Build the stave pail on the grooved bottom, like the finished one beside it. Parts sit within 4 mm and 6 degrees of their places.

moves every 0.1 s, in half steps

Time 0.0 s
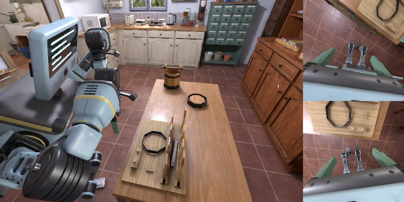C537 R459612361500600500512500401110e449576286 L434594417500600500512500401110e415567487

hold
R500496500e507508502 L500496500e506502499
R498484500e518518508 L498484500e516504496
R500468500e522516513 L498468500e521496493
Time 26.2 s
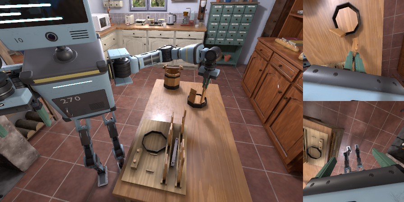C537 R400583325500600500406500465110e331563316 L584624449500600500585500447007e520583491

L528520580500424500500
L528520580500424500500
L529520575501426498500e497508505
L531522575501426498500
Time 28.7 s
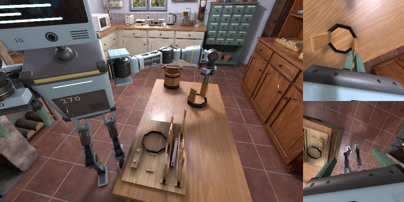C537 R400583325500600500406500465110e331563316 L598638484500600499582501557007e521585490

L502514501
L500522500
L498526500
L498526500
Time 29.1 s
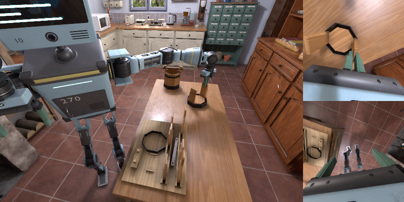C537 R400583325500600500406500465110e331563316 L598643483500600499582501557007e521586490

L498516500
hold
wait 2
L500504500500500502524
hold
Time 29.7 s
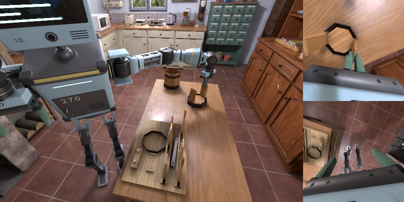C537 R400583325500600500406500465110e331563316 L598644483500600499582500557007e521586491

hold
hold
hold
hold
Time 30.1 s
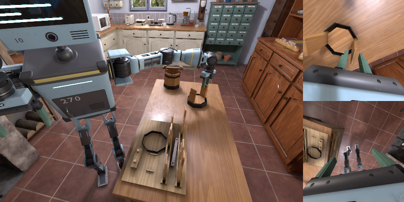C537 R400583325500600500406500465110e331563316 L598645483500600499582501557031e521586490

hold
hold
L500488500
L500466500
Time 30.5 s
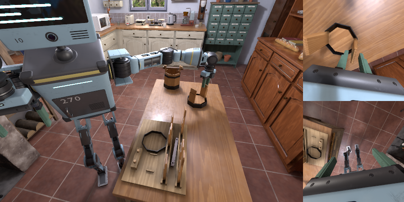C537 R400583325500600500406500465110e331563316 L598643483500600499582501557031e521586490

L494448493500504500509
L484436479500512500500
L470436456500522500500
L455444429500532500500e483498523
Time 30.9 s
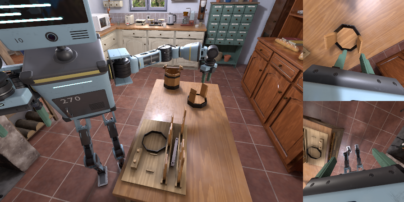C537 R400583325500600500406500465110e331563316 L593629476500600499588501547040e519583493

L442456407500536500500
L435468397500534500500
L430482394500532502500
L429492392500530502500
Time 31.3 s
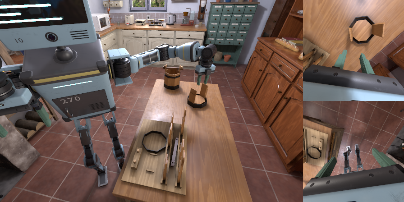C537 R400583325500600500406500465110e331563316 L581623457500600500597500525040e515583497

L429496390499530502500e510506489
L429496392498532500500e515508484
L429496392498536500500e522504474
L429494392500538502500e530498464
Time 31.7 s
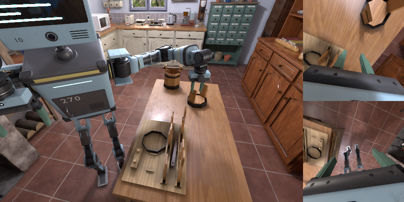C537 R400583325500600500406500465110e331563316 L563622431501600500600499497040e518583494

L431492391500534502500e534496454
L431494390498524500500e536498448
L434498395498514500500e538504439
L443496403498508500500
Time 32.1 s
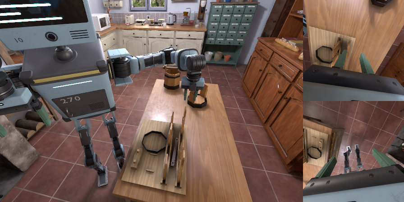C537 R400583325500600500406500465110e331563316 L548620407501600500598499481040e526583482

L456502422500504502500
L473500449
L485500473
L493500489
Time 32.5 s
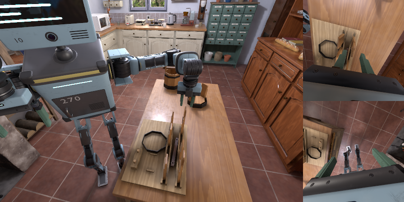C537 R400583325500600500406500465110e331563316 L542621397500600500598500480040e531582473

hold
hold
L501520498
L500540494
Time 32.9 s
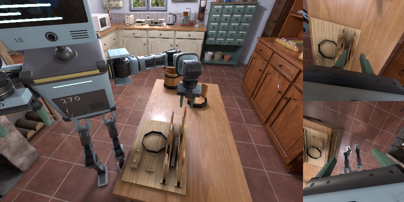C537 R400583325500600500406500465110e331563316 L542624397500600500598500480040e531582472

L501544496500502500500
L500536498500502500460
L500520500
hold
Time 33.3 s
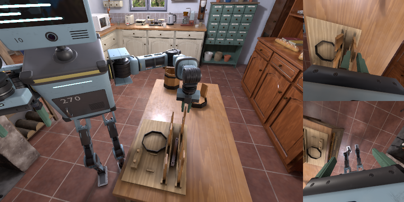C537 R400583325500600500406500465110e331563316 L542630396500600500598500479012e531583473

hold
hold
hold
L500496500
L500476500
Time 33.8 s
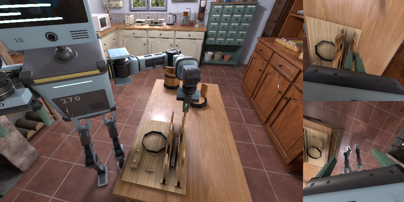C537 R400583325500600500406500465110e331563316 L542630396500600500598500479008e531583473

L499454504
L497444521500506500500
L493444545500514500500
L491454579500526500500e469506566
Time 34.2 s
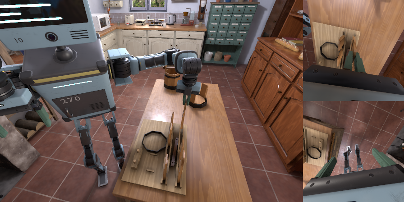C537 R400583325500600500406500465110e331563316 L542618401500600500597500474008e530582476

L489468610500536500500e449504591
L489480627500542502500e428482607
L493486630500546502500e410458609
L502490630500550502500e397442600
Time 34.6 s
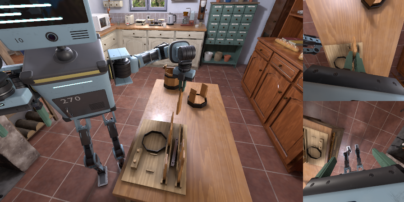C537 R400583325500600500406500465110e331563316 L540613428500600500584500446008e514578498

L509492628500552500500e397448582
L523492624502554500500
L536496619502558500500
L551500611500560502500
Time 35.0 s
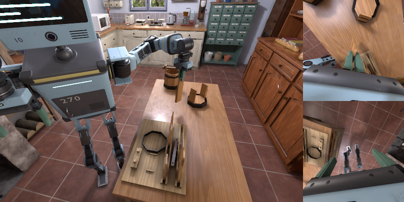C537 R400583325500600500406500465110e331563316 L545612455500600500555500416008e495573513

L561502604500560502500e481518513
L573504595502562500500e504514499
L584508588502562500500e518512491
L594514579502556500500
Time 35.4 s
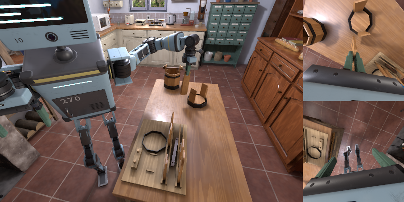C537 R400583325500600500406500465110e331563316 L560612477500600500512500401008e494576513

L603520573500548500500
L606526560502536500500
L600530545501524498500
L575524527501512498500
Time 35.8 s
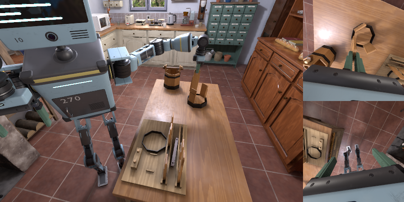C537 R400583325500600500406500465110e331563316 L582618491499600499484499401008e507576505

L545514514
L521508503
L510504499
hold
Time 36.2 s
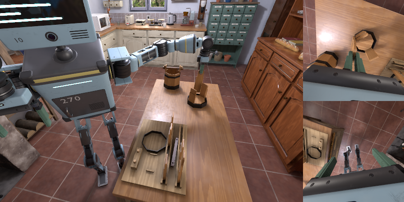C537 R400583325500600500406500465110e331563316 L589620493500600500483500401008e512576500

hold
hold
hold
L498504490500502500500
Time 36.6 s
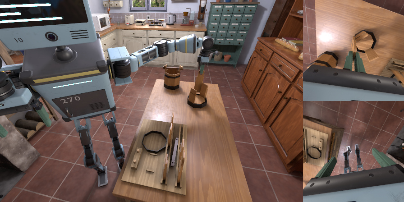C537 R400583325500600500406500465110e331563316 L589620493500600500483500401008e512576500

L496510483498502500500
L496514484
L498514492
L500514498
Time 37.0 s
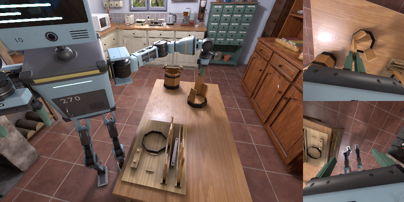C537 R400583325500600500406500465110e331563316 L588623490500600499482499402008e512577501

L500512500
L500508502
L501508504
L500514502
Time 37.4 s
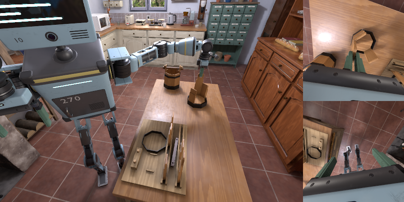C537 R400583325500600500406500465110e331563316 L588626490500600499482499402008e512578501

L500522500
L500526498
L500526498
L500514498
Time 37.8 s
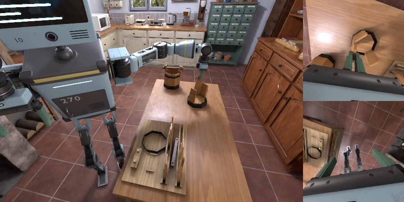C537 R400583325500600500406500465110e331563316 L588630490500600499482499402008e511579501

L500506500
L500506502500500500500
hold
hold
L502506500500500500524
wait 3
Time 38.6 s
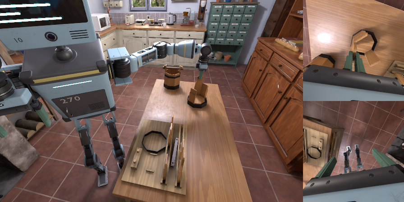C537 R400583325500600500406500465110e331563316 L588630490501600499482499402008e511579502

hold
hold
hold
hold
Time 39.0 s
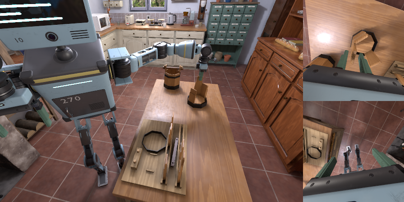C537 R400583325500600500406500465110e331563316 L588631490501600499482499402032e511580502

L498494500
L500476500
L500456498500500500508
L491446488500506500500e498490500
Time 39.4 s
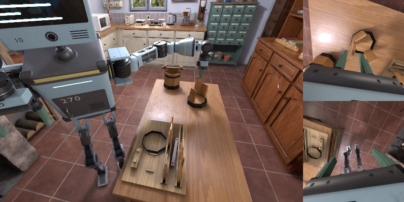C537 R400583325500600500406500465110e331563316 L588626490501600499482499402035e511578501

L481444472500514500500
L464456445500528500500
L447472421500540502500
L437488406500548502500e479480516
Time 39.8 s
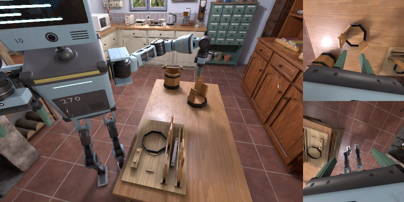C537 R400583325500600500406500465110e331563316 L579616476500600499459500409040e508576504

L433500399500552500500
L431508398500552500500
L431512398499552502500
L431516398499554502500
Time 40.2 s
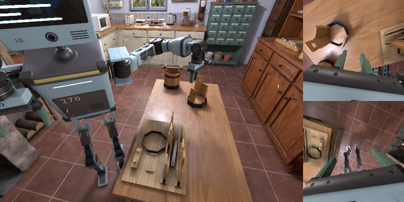C537 R400583325500600500406500465110e331563316 L563618454500600500427500432040e506574505

L433520397500554502500
L433524399500554502500e528512479
L434526401498556500500e532518473
L436526403498556500500
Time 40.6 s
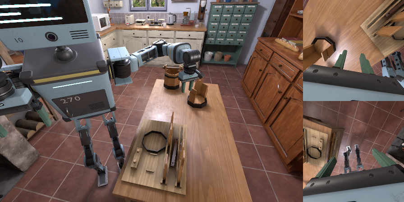C537 R400583325500600500406500465110e331563316 L548623432501600500405501469040e511576501

L437526405500556502500
L437528405500556502500
L437530405498552500500
L440532410498542500500
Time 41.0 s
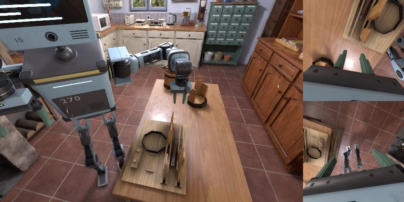C537 R400583325500600500406500465110e331563316 L536628413500600500400500505040e521577490

L447532421500532500500
L461526442500518500500
L477518467500508500500
L490508486
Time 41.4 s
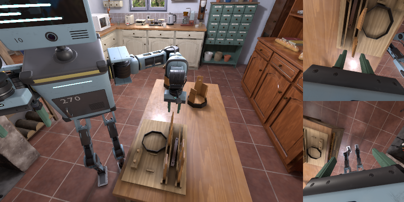C537 R400583325500600500406500465110e331563316 L527634400500600501402500521040e529580478

L497502495
hold
hold
hold
L500520502
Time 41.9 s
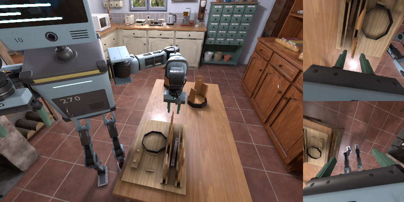C537 R400583325500600500406500465110e331563316 L527635400500600500402500521040e529580477

L499540504
L499544504
L499534504498500500460e498506507
L500518502
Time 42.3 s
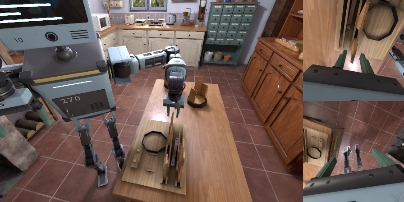C537 R400583325500600500406500465110e331563316 L526643400500600500402500521038e529580478

L500506500500500500500
hold
hold
hold
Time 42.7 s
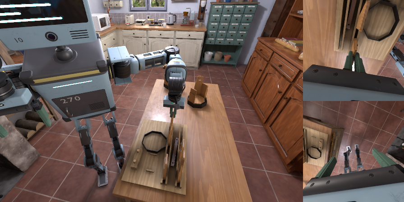C537 R400583325500600500406500465110e331563316 L526644400500600500402500521007e529580478

L500496500
L500480500
L503462503500496500500
L513458517500480500500
